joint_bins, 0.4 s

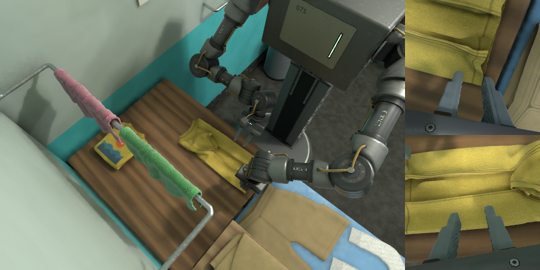R joints 34 16 -89 118 12 -102 67, 389 -26 849, 53 0 -85, 15 -98 9, 33. L joints 75 15 -108 82 -61 -9 -20, 512 105 811, 0 -10 -99, -6 99 -10, 26. Torso joints 811. Base. Camera 854 218 1882, -32 -33 -89, -68 73 -2

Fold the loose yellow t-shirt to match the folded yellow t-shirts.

129 122 127 124 128 125 132 77 128 128 128 128 128 128 127 78 128 128 128 128
